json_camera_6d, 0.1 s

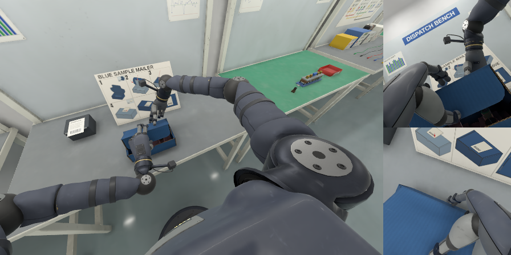R -205 -27 681, -18 98 6, -41 -13 90, 96, tips 15 -12 123, 24 105 125, 7 106 125, -10 40 66, -21 39 60. L -200 33 585, -16 -29 94, 25 91 32, 61, tips 15 -8 124, 24 -84 126, 6 -84 125, -10 -40 66, -21 -39 60. Base. Camera 1421, 0 -63 -78
{"right": {"position": [-0.205, -0.027, 0.681], "rotation": [-0.893, -0.140, -0.428, -0.412, -0.128, 0.902], "gripper": 0.096, "thumb": [0.015, -0.012, 0.123], "index": [0.024, 0.105, 0.125], "middle": [0.007, 0.106, 0.125], "ring": [-0.010, 0.040, 0.066], "little": [-0.021, 0.039, 0.060]}, "left": {"position": [-0.200, 0.033, 0.585], "rotation": [0.955, -0.288, 0.070, 0.251, 0.913, 0.322], "gripper": 0.061, "thumb": [0.015, -0.008, 0.124], "index": [0.024, -0.084, 0.126], "middle": [0.006, -0.084, 0.125], "ring": [-0.010, -0.040, 0.066], "little": [-0.021, -0.039, 0.060]}, "base": [0.000, 0.000, 0.000]}

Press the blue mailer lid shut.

{"right": {"position": [-0.205, -0.027, 0.682], "rotation": [-0.893, -0.140, -0.428, -0.412, -0.128, 0.902], "gripper": 0.096, "thumb": [0.015, -0.012, 0.123], "index": [0.024, 0.105, 0.125], "middle": [0.007, 0.107, 0.125], "ring": [-0.010, 0.040, 0.065], "little": [-0.022, 0.039, 0.059]}, "left": {"position": [-0.203, 0.028, 0.591], "rotation": [0.957, -0.280, 0.070, 0.237, 0.901, 0.364], "gripper": 0.061, "thumb": [0.016, -0.009, 0.124], "index": [0.024, -0.084, 0.126], "middle": [0.007, -0.084, 0.125], "ring": [-0.010, -0.040, 0.065], "little": [-0.021, -0.039, 0.060]}, "base": [0.000, 0.000, 0.000]}
